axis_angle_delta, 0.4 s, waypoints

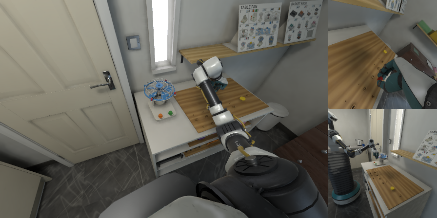R 451 -571 239, 0 0 -100, 7 -100 1, 6, tips 15 36 124, 24 57 125, 6 56 125, -10 42 56, -22 42 51. Base. Head -26 47. Camera 71 -40 705, 60 -30 -74, -44 -90 0

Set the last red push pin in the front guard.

position: 0.4 0.5 0.5; rotation: 0.07 0.08 0.99 1.2; gripper: 0.0; thumb: 0.1 0.8 -0.2; index: -0.1 -0.5 -0.2; middle: 0.0 -0.3 -0.1; ring: 0.0 0.0 0.0; little: 0.1 0.0 0.1
base: 0.0 0.0 0.0
